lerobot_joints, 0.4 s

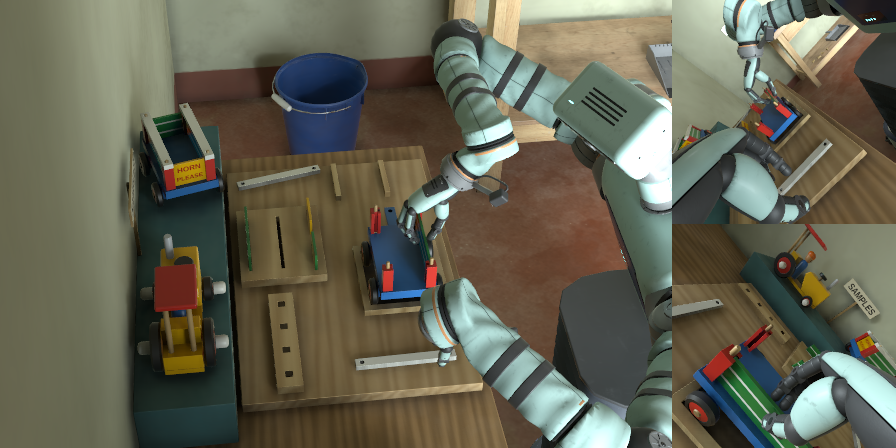R joints 122 62 -69 130 -140 112 -126, 481 -70 113, 2 -2 -100, 100 9 1, 14, tips 13 26 104, 18 53 105, 4 53 105. L joints 98 87 -48 105 159 -96 -10, 498 218 157, 0 0 -100, -7 100 0, 15, tips 13 -20 104, 13 -59 105, 5 -37 62. Torso joints 88. Base. Camera 714 1273 1339, -5 -75 -66, -100 7 0
{"right_j1.pos": 121.9, "right_j2.pos": 61.7, "right_j3.pos": -69.3, "right_j4.pos": 130.3, "right_j5.pos": -140.3, "right_j6.pos": 112.0, "right_j7.pos": -126.2, "right_grip.pos": 17, "right_thumb_x.pos": 12.7, "right_thumb_y.pos": 26.2, "right_thumb_z.pos": 104.3, "right_index_x.pos": 18.1, "right_index_y.pos": 52.5, "right_index_z.pos": 105.4, "right_middle_x.pos": 3.9, "right_middle_y.pos": 52.6, "right_middle_z.pos": 105.3, "left_j1.pos": 97.7, "left_j2.pos": 87.4, "left_j3.pos": -48.4, "left_j4.pos": 104.9, "left_j5.pos": 159.1, "left_j6.pos": -95.6, "left_j7.pos": -9.7, "left_grip.pos": 19, "left_thumb_x.pos": 13.1, "left_thumb_y.pos": -19.8, "left_thumb_z.pos": 104.4, "left_index_x.pos": 13.0, "left_index_y.pos": -58.9, "left_index_z.pos": 105.4, "left_middle_x.pos": 5.4, "left_middle_y.pos": -36.7, "left_middle_z.pos": 62.0, "t1.pos": 88.0, "forward.pos": 0.0, "left.pos": 0.0, "turn_left.pos": 0.0}

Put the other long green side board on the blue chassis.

{"right_j1.pos": 126.3, "right_j2.pos": 63.4, "right_j3.pos": -67.8, "right_j4.pos": 124.3, "right_j5.pos": -135.7, "right_j6.pos": 112.4, "right_j7.pos": -132.4, "right_grip.pos": 17, "right_thumb_x.pos": 12.5, "right_thumb_y.pos": 26.4, "right_thumb_z.pos": 104.2, "right_index_x.pos": 18.1, "right_index_y.pos": 52.4, "right_index_z.pos": 105.6, "right_middle_x.pos": 4.0, "right_middle_y.pos": 51.8, "right_middle_z.pos": 105.3, "left_j1.pos": 97.7, "left_j2.pos": 87.4, "left_j3.pos": -48.4, "left_j4.pos": 104.8, "left_j5.pos": 159.0, "left_j6.pos": -95.6, "left_j7.pos": -9.7, "left_grip.pos": 19, "left_thumb_x.pos": 13.3, "left_thumb_y.pos": -19.9, "left_thumb_z.pos": 104.4, "left_index_x.pos": 12.1, "left_index_y.pos": -58.6, "left_index_z.pos": 105.4, "left_middle_x.pos": 5.4, "left_middle_y.pos": -36.6, "left_middle_z.pos": 61.9, "t1.pos": 88.0, "forward.pos": 0.1, "left.pos": -0.1, "turn_left.pos": 0.0}
